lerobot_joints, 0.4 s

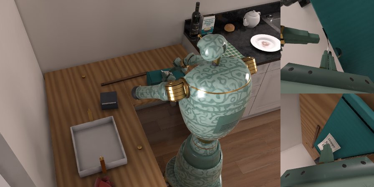R joints 57 26 -69 109 55 -73 -38, 505 14 139, 50 50 -71, -50 -50 -71, 0. L joints 61 29 -107 110 -9 -101 10, 505 74 129, 99 -13 -7, 3 63 -78, 0. Torso joints 344. Base. Camera -820 810 1467, 65 -26 -72, -40 -92 -2
{"right_j1.pos": 57.3, "right_j2.pos": 26.3, "right_j3.pos": -69.5, "right_j4.pos": 109.0, "right_j5.pos": 54.9, "right_j6.pos": -72.6, "right_j7.pos": -38.2, "right_grip.pos": 0, "left_j1.pos": 61.2, "left_j2.pos": 29.1, "left_j3.pos": -107.0, "left_j4.pos": 109.8, "left_j5.pos": -9.1, "left_j6.pos": -101.5, "left_j7.pos": 10.2, "left_grip.pos": 0, "t1.pos": 344.3, "forward.pos": 0.0, "left.pos": 0.0, "turn_left.pos": 0.0}

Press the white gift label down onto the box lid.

{"right_j1.pos": 55.3, "right_j2.pos": 25.6, "right_j3.pos": -70.3, "right_j4.pos": 106.3, "right_j5.pos": 51.6, "right_j6.pos": -69.1, "right_j7.pos": -40.0, "right_grip.pos": 0, "left_j1.pos": 62.1, "left_j2.pos": 28.9, "left_j3.pos": -108.0, "left_j4.pos": 109.8, "left_j5.pos": -8.3, "left_j6.pos": -102.0, "left_j7.pos": 11.1, "left_grip.pos": 0, "t1.pos": 343.6, "forward.pos": 0.0, "left.pos": 0.0, "turn_left.pos": 0.0}
